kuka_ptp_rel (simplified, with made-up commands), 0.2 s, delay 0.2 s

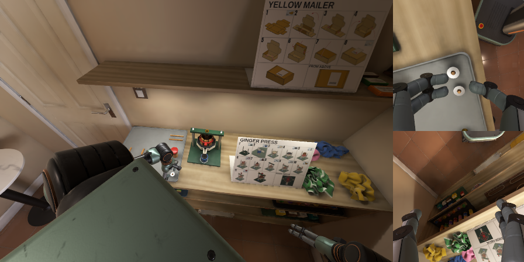R joints -8 10 119 9 -96 -85, 420 -269 1036, 25 0 -97, 0 100 0, 126, tips 0 -75 146, 12 74 147, -12 74 147. L joints -29 41 106 36 -73 27, 275 410 919, 0 0 -100, -96 -29 0, 31, tips 0 25 130, 12 -23 130, -12 -23 131. Torso joints 945. Base. Head 41 48. Camera 111 53 1705, 50 44 -74, 66 -75 0

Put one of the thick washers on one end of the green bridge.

L: PTP_REL {A1 -0.28, A2 0.00, A3 0.10, A4 -0.03, A5 0.17, A6 -7.93}
L: GRIP(31.3)
